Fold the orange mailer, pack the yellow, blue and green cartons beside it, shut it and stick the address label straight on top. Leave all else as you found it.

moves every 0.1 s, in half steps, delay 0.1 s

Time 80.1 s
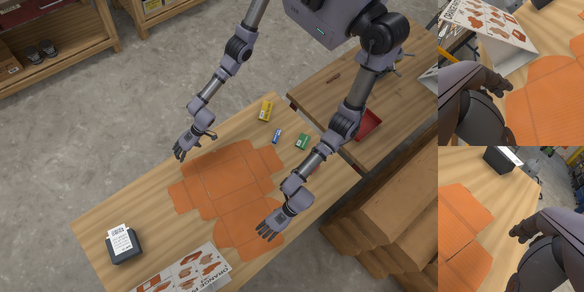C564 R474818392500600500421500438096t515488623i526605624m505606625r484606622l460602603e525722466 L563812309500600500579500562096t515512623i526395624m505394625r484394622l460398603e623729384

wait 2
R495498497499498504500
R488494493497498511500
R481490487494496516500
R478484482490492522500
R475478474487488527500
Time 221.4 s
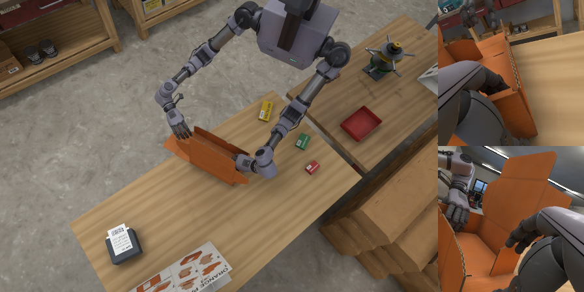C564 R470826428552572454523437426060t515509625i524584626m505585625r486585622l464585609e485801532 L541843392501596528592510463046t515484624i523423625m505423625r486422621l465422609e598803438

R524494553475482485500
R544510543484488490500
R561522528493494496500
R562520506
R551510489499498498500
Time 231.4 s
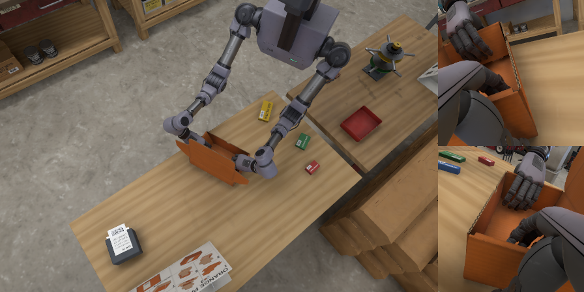C564 R489839414527595518578490438060t515509624i524584625m505584625r486584621l464586610e505796481 L542843392501596528592509463046t515484624i523423625m505423625r487423622l465422609e598803438

hold
Rr500498501
Rt501508500i499493500m500492500r500501500l500501500
Rt503523500i499490501m500489501
Rt503525501i498482498m500483496r501494500l501495500
Rt503524499i498482497m500483495r501488501l503484502
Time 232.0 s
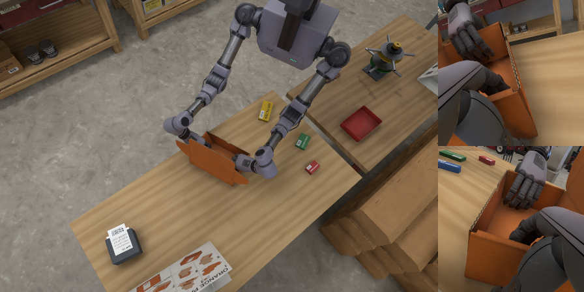C564 R490840414527595518578490438041t517522625i523577626m505578626r486585622l464586609e505796481 L542843392501596528592509463046t515484624i523423625m505423625r487423622l465422609e598803438

Rt503524497i498482496m500483495r502483497l503484501
Rt505532491i499483494m500484493r501483496l503484500
Rt505534489i499483493m500484492r501483495l503485499
Rt505534489i499484493m500484492r501484494l503485498
Rt505534489i499484492m500485491r501484493l503485497
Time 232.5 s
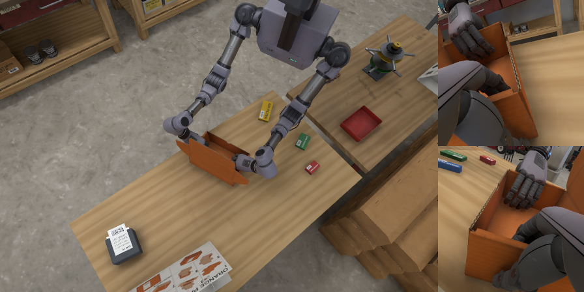C564 R489840414526595519578490439018t519529627i522560622m505563621r487566619l467568610e505796481 L542843392501596528593510463046t515484624i523423625m505423625r487423622l465422609e598803438

Rt504534489i499485492m500486491r501485492l503485496
Rt504534487i499485491m500487491r501486491l503486495 Lt500498500r500499500
hold
Rt501515494r501488495l503486494
Rt501521492r501488495l503486494 Lt501498500
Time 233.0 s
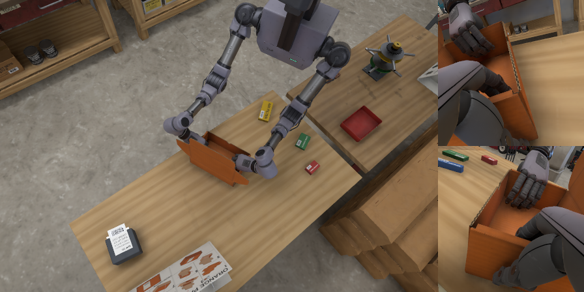C564 R490840414526595520579491440006t520530627i521550618m505551615r489553614l470554608e505795480 L542843392501596528593509463047t515485624i523423625m505423625r486422622l465422609e598803438

Rt502525490r501488495l503486494
R501506504498506501500t496517497i502519509m500517512r499513508l498511503
R509516508498508501500t496522496i501518509m500517512
R516526510t497526494i501514507m500515510r499511506
R523530508498506499500t499524493i500502500m500503501l499503500 Lt500497500
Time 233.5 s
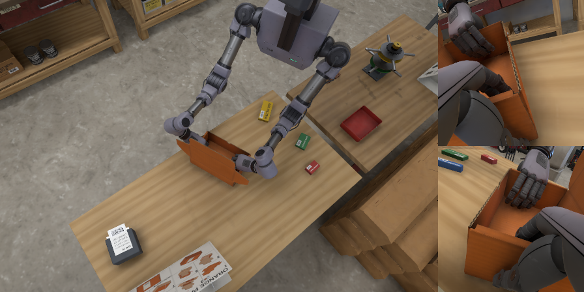C564 R490841415526595519578491439015t517529627i522559623m505560623r488558620l470558609e506796481 L542843392501596528592509463047t515485625i523423625m505423625r486423622l465422609e598802438

R525534507i500498499
R526538509 Lt500496499
R528538510
R528536510 Lt500495499
hold
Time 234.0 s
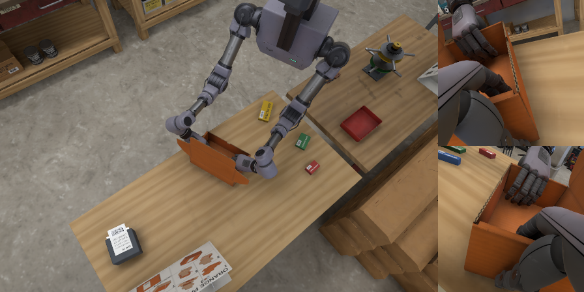C564 R490842414522596516578492438018t516529627i522561623m505563624r488561621l469561609e508799483 L541843392501596528593510464048t515486624i523423625m505423625r486422622l465422609e599803439

Lt500494500
hold
Lt500493500
Rt500521494i500501500m500501500r500502500l500501500
R531534512t500508497i501507502m500507501r499508501l498508501
R533532511t499493498i501514502m500512501r499512501l497514501 Lt500493499
R529532512t500490498i501515502m500513501r499512501l497514500 Lt500492499
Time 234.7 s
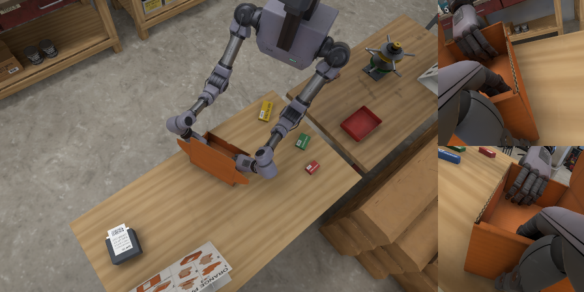C564 R491843414522596515578492438031t514523626i522567625m505569625r487568622l467568610e509800483 L541843392501596528593510464047t515485624i523423625m505423625r486422622l465422609e599803439

R520528513507502489500t501492497r499510500l498509499 Lr500501500
Rt502496498r499509500
Rr499507500l500502500
Rt501500500 Lr500502500
R507514517t500502501r500500501 L511510509511500497500
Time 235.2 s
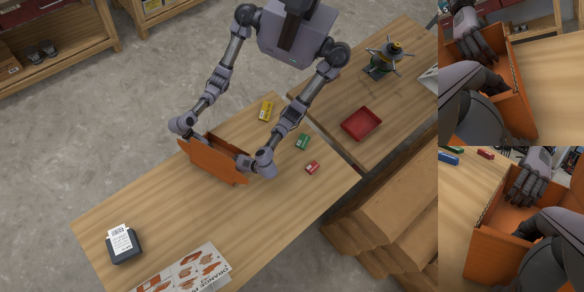C564 R493843413524596514577490437048t515514623i523577626m505577625r486579621l465578609e509800484 L542843392501596527592509463046t515484624i523423625m505423625r486422622l465422609e599803438

R501504516r500499500 L516500506
R495494512r500498500 L519490501
R492484507 L520478496509498502500t501496500r500499500
R492464507498506492500 L513462496507494508500t500500501
R495444506488512489500 L506446500507488515500t500505501
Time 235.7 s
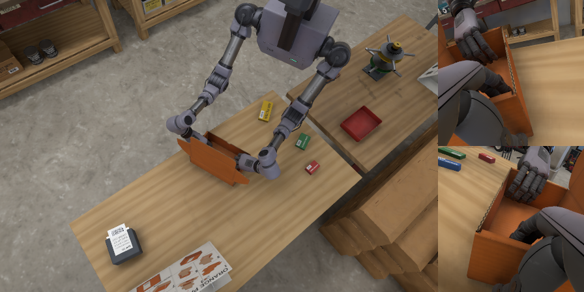C564 R492838415527595516576489436046t515516624i523577626m505577625r486578622l465578610e506799484 L545838391500595531593512464040t515478624i523423625m505423625r487423622l465422609e601803436

R499436511486516488500 L503438503503484518500
R502434514484518490500 L506438498501482516500t500504500
R502438520487522498500 L505440490495478512500
R500442527489524503500 L505444482492476507500
R501460525493518504500 L502464487493482504500
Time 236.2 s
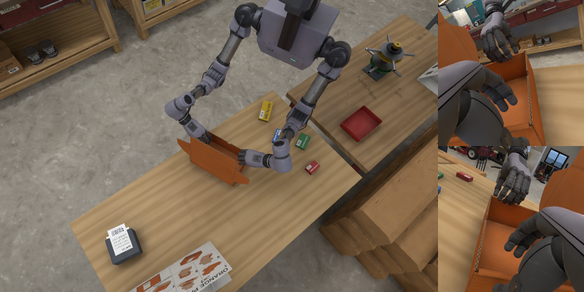C564 R492822418532595499564477427046t515516624i523577626m505577625r486577622l465578610e503804495 L546822390483595528595523479045t515483625i523423625m505423625r486422622l465422609e608806438

L500488494
hold
hold
hold
hold
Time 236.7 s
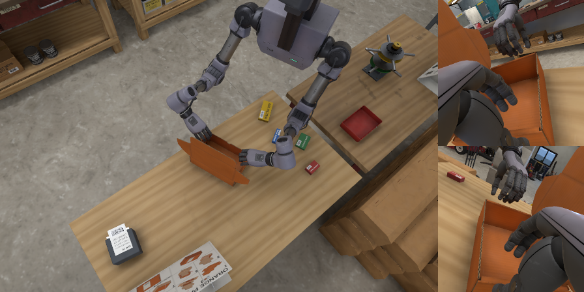C564 R492819420531595495560477424046t515516624i523577626m505577625r486577622l465578610e503806501 L546819388481595525596524484045t515483625i523423625m505423625r486422622l465422609e609807438

R500500500
R498500499 L498500501
R498500499
hold
hold
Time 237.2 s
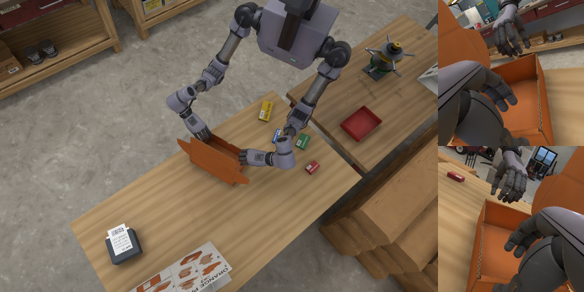C564 R492819420531595495560477424046t515516624i523577626m505577625r486577622l465578610e503806501 L546819389481595525596524484045t515483625i523423625m505423625r486422622l465422609e608807438

hold
R500496500 L498496501
R500488500e498486501 L498488501e498486501
R498476499e501474502 L500478500e500474500
R499466498e501464502 L501468498e500464500
R500458500e500460500 L500458500e499460498
R500450500e498458501 L500450500e497458497
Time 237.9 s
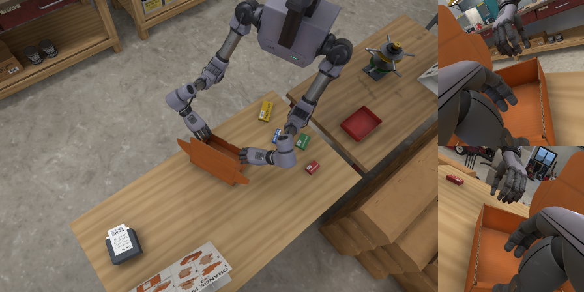C564 R491812420531595495560476424046t515516624i523577626m505577625r486577622l465578610e502799501 L546813389481595525596524484045t515483625i523423625m505423625r486422622l465422609e608800438

R500452500e498458501 L500452500e499458496
R500458500e501460502 L500458500e499458498
R500462500e501460502 L500460500e500458500
R500460500e501460502 L500460500e500458500
R500460500e501460502 L500460500e500460500
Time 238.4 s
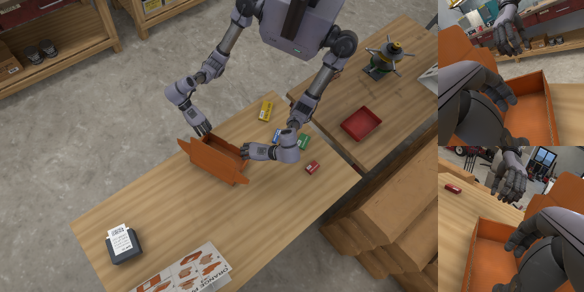C564 R491800420531595495560476424046t515516624i523577626m505577625r486577622l465578610e502787501 L546800389481595525596524484045t515483625i523423625m505423625r486422622l465422609e608788438

R500456500e498458501 L500458500e500458500
R500462500e501460502 L500462500e500460500
R500460500e501460502 L500460500e500460500
R500460500e501460502 L500460500e500460500
R500460500e501460502 L500460500e500458500
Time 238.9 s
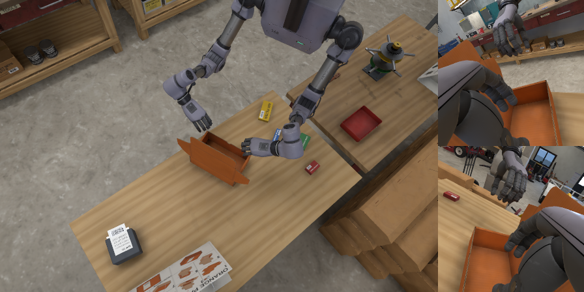C564 R491789420531595495560477424046t515516624i523577626m505577625r486577622l465578610e502778501 L546790389481595525596524484045t515483625i523423625m505423625r486422622l465422609e608779438

R500460500e501460502 L500458500e500458500
R500460500e500460500 L500460500e500460500
R500460500e500460500 L500462500e500460500
R500462500e501460502 L500462500e500460500
R500462500e501460502 L500462500e500460500
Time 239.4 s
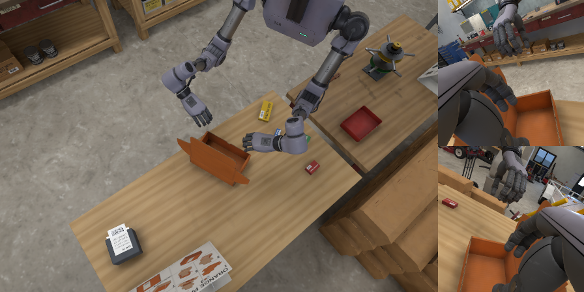C564 R491778420531595495560477424046t515516624i523577626m505577625r486577622l465578610e502767501 L546779389481595525596524484045t515483625i523423625m505423625r486422622l465422609e608768438

R500458500e500458500 L500458500e500458500
R500460500e501460502 L500460500e500460500
R500470500e503462503 L500470500e501462502
R500480500e503470503 L500480500e501470504
hold
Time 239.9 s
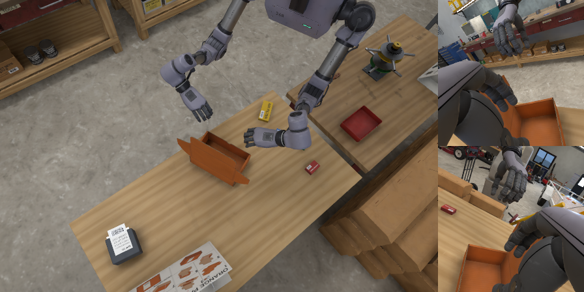C564 R491767420531595495560477424046t515516624i523577626m505577625r486577622l465578610e503754501 L546768389481595525596524484045t515483625i523423625m505423625r486422622l465422609e608755438

hold
hold
hold
L500498500
hold
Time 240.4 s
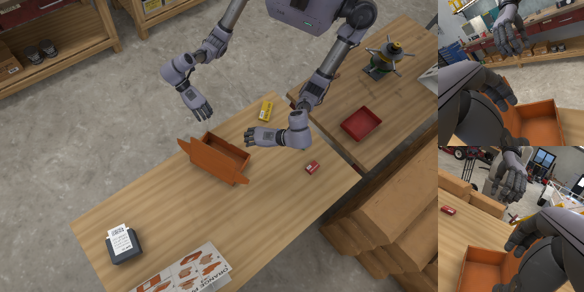C564 R491767420531595495560477424046t515516624i523577626m505577625r486577622l465578610e503754501 L546767389481595525596524484045t515483625i523423625m505423625r486422622l465422609e608755438

B499500496
B497500487
B494500477
B492500467
B489500457
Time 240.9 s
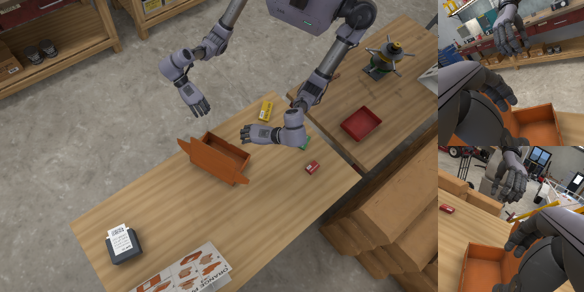C564 R488767427531595494557477421046t515516624i523577626m505577625r486577622l465578610e503754505 L540767392482595526595524479046t515483625i523423625m505423625r486422622l465422609e606755439

B488499449
B486499441
B484500434
B483500431
B482500425
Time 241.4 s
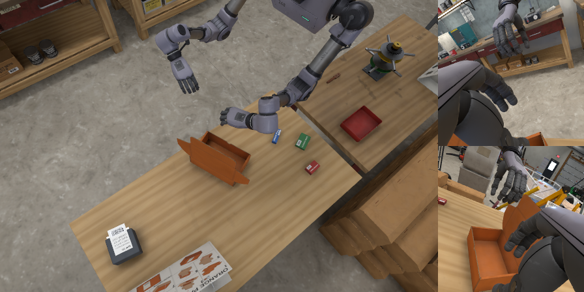C564 R475767462528595486535476410046t515516624i523577626m505577625r486577622l465578610e510754536 L518767416489595529587523456046t515483625i523423625m505423625r486422622l465422609e592755445

R500500500500500500500 B482500422
B481500420
B481500423
B482500424
R500500500 B483500427
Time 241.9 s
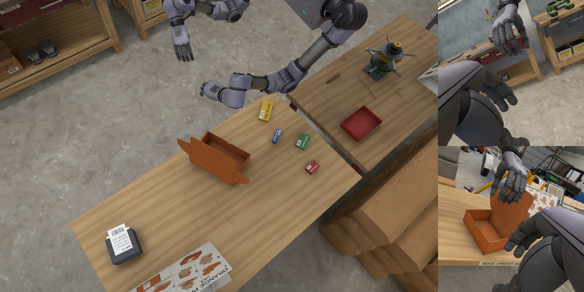C564 R472767507523595478507476403046t515516624i523577626m505577625r486577622l465578610e527754568 L499767450498595531570523433046t515483625i523423625m505423625r486422622l465422609e579755456

B484500430
B485500437
B486500444
B488499450
B491499460
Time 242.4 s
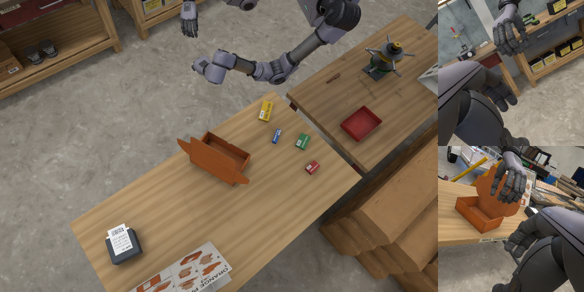C564 R478767539518595474486476404046t515516624i523577626m505577625r486577622l465578610e543754585 L493767478505595531554523419046t515483625i523423625m505423625r486422622l465422609e572755466

B493500470
B495500480
B497500490
hold
hold
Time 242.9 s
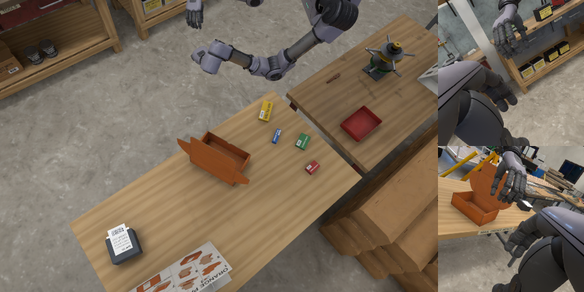C564 R483767551515595473478476405046t515516624i523577626m505577625r486577622l465578610e553754593 L492767489508595531547524415046t515483625i523423625m505423625r486422622l465422609e570755471

hold
hold
L506504500500498500500
L538524493496490499500t500504500i500496501m500496500r500497500l499496500
L571544487491482498500t500507500i501493501m500493500r499493500l499494500
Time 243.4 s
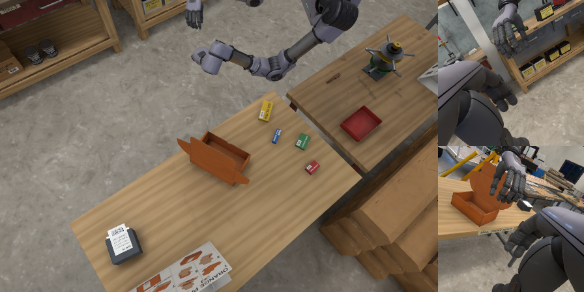C564 R482766551515595473478476405046t515516624i523577626m505577625r486577622l465578610e553754593 L495769488507595529550522416047t515484625i523422625m505422625r486422622l465421609e574757472

L590556488491478498500t500510500i501490500m500490500r499490500l498490500
L590556486491478498500t500512500i501489500m500489500r499489500
L590556486491478498500t500511500i501490500m500489500r499490500l499494499
L589556484491478498500m500493500l499495498
L590556486491478497500
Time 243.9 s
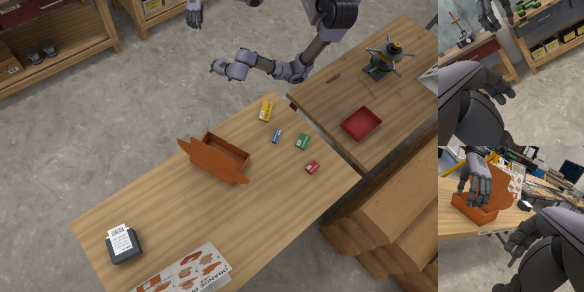C564 R483767551516595473478476405046t515516624i523577626m505577625r486577622l465578610e553754593 L519785484502597522567515427077t515499625i525407626m505407625r485407622l463410609e605766477

L587556484489480497500
L586554487489480499500r500499500l500499500
L588554486491478498500l500501501
L590556486491478497500l500500501
L585554485491478498500
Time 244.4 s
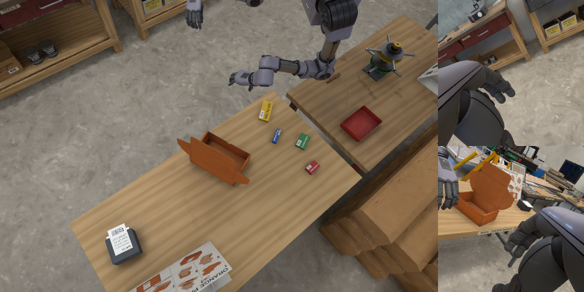C564 R483767551516595473478476405046t515516624i523577626m505577625r486577622l465578610e553754593 L543800479500599514581508442079t515500625i525407626m505406625r485406622l462407608e636763483

L588556486489478499500
L590556486489478497500
L588556486491478498500
L585556485491478498500
L583558485489480499500
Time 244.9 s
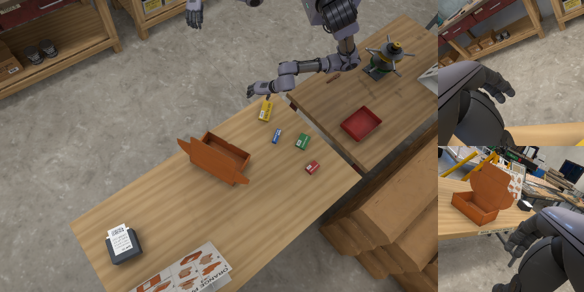C564 R483767551516595473478476405046t515516624i523577626m505577625r486577622l465578610e553754593 L565814475500600506591503458079t515500625i525407626m505406625r485406622l463408608e658753487

L574562488491482498500
L550572493494488500500
L524574495496494499500
L506546498
L501516502
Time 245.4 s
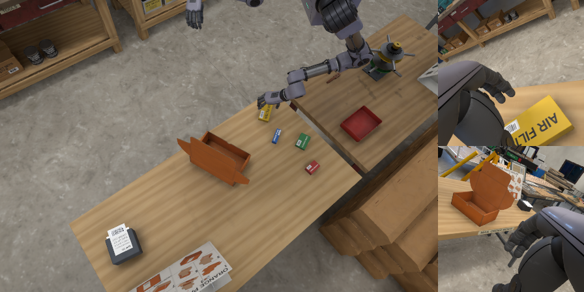C564 R482767551515595473478476405046t515516624i523577626m505577625r486577622l465578610e553754593 L579832473500600500595500469079t515500625i525407626m505406625r485406622l463408608e668746488

hold
hold
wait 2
L498498499
hold
hold
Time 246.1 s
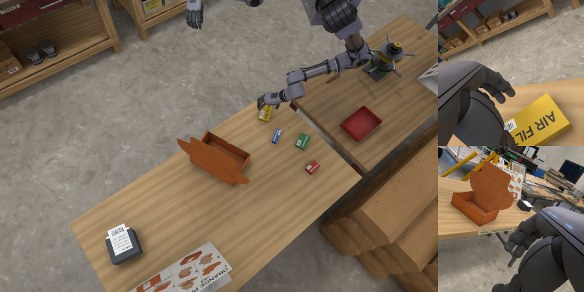C564 R483767551516595473478476405046t515516624i523577626m505577625r486577622l465578610e553754593 L579832473500600500595500469079t515500625i525407626m505406625r485406622l463408608e668746488

hold
L495528497500498500500
L490554495
L493554496500498500500
L499536498
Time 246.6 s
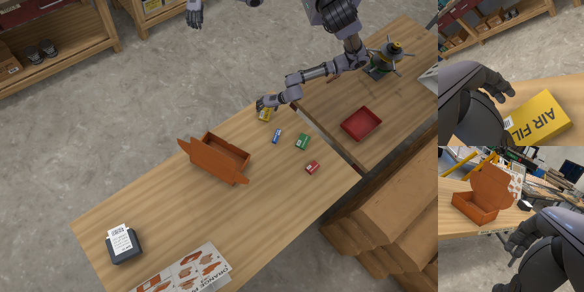C564 R483767551515595473478476405046t515516624i523577626m505577625r486577622l465578610e553754593 L578838472500600500595500470079t515500625i525407626m505406625r485406622l463408608e665748486

L502520499
L500506500
hold
hold
L500500500
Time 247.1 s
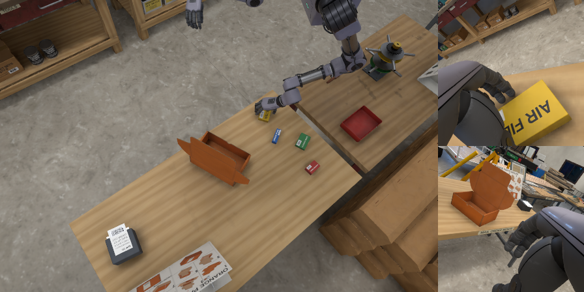C564 R483767551516595473478476405046t515516624i523577626m505577625r486577622l465578610e553754593 L578843472500600500596500471079t515500625i525407626m505406625r485406622l463408608e663750485

hold
Lt500497500i500502500m500503500r500503500l501504501
Lt500496500i500503500m500505500r500505500l501505501
Ll501505501
Lt500496500i500503500m500505500r500505500l501502499
Lt500496500i500503500m500505500r500505500l500500499
Lt500496500m500505500r500505500
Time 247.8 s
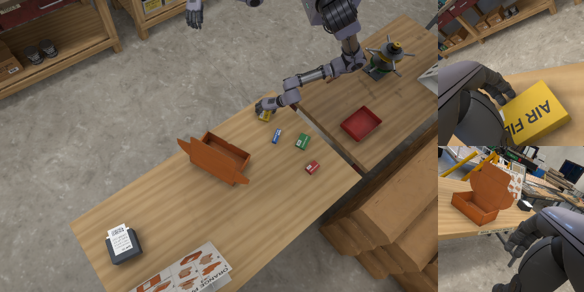C564 R483767551516595473478476405046t515516624i523577626m505577625r486577622l465578610e553754593 L578843472500600500596500471070t515496625i524410626m505412625r486412622l464417611e663750485

Lt500496500i500503500m500505500r500505500l500502499
Lt500496500i500503500m500505500r500505500l501504500
Lt500496500i500503500m500505500r500505500l501504500
Lt500496500i500503500m500505500r500505500l501505500
Lt500496500i500503500m500502500r500505500
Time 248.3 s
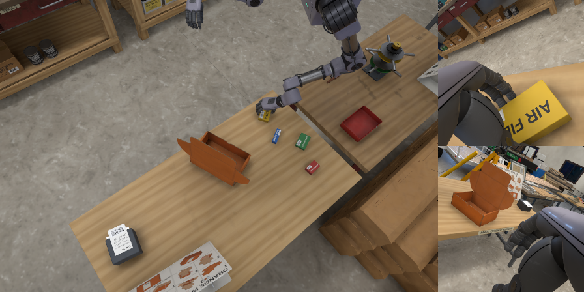C564 R483767551516595473478476405046t515516624i523577626m505577625r486577622l465578610e553754593 L578843472500600500596500471059t515491625i524414626m505419626r486419622l465421610e663750485

Lt500501500i500503500m500500499r500501500l501504500
Li500504500m500499500l501505500
Li500504500r500499500
Li500504500l501504500
Li500505500l501505500
Li500502500l501505500
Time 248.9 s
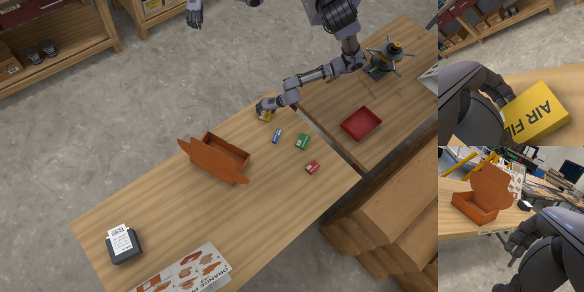C564 R483767551516595473478476405046t515516624i523577626m505577625r486577622l465578610e553754593 L578843472500600500596500471057t515492625i523420626m505419626r486420622l467428609e663750485

Lt500494500i500502500m500502500r500501500l499496500
Lt501488499i500504499m500503499
Lt501485499i500506499m500504499r500502500
Li499507499
Lt501486499i499510499m500505499l500501500
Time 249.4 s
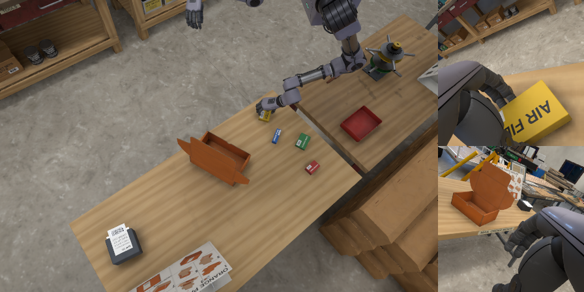C564 R483767551516595473478476405046t515516624i523577626m505577625r486577622l465578610e553754593 L578843472500600500596500471053t515489624i523421626m505421625r486421622l466426609e663750485

Lr500502499
hold
Li499509499
L500484500
L500458500
L498432499
L494414495500498500500
L482410480500490500500
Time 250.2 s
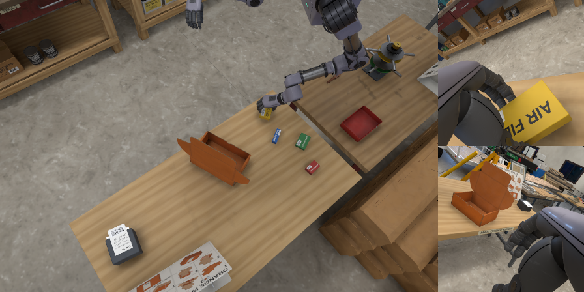C564 R483767551516595473478476405046t515516624i523577626m505577625r486577622l465578610e553754593 L577832472500600500596500471053t515490624i523421626m505421625r486421621l466427609e667746488

L463420459500478500500
L445434441500470500500
L436448434500468500500
L433460428500466500500
L433470428500464500500
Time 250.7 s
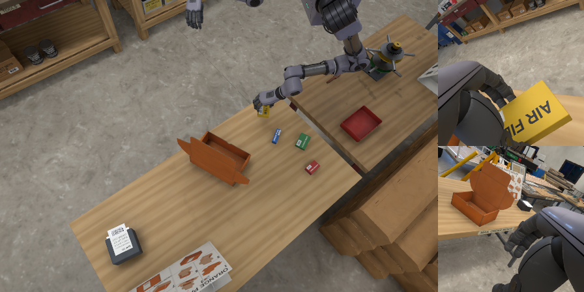C564 R483767551515595473478476405046t515516624i523577626m505577625r486577622l465578610e553754593 L565814458500600500600500494053t515490624i523421626m505421625r486421621l466427609e662751478

L433478428498462501500
L431486429498464501500
L430488427498464501500
L432490426498464501500
L433492428500464500500
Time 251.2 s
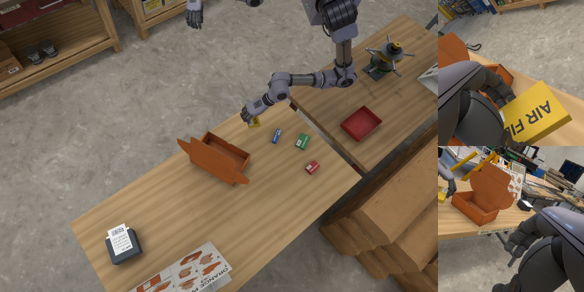C564 R483767551515595473478476405046t515516624i523577626m505577625r486577622l465578610e553754593 L546809438500600500596500529053t515490624i523421626m505421625r486421621l466427609e646760463

L428492428500462500500
L430490427498464501500
L433492428498464499500
L433498428498464499500
L431504429498464501500
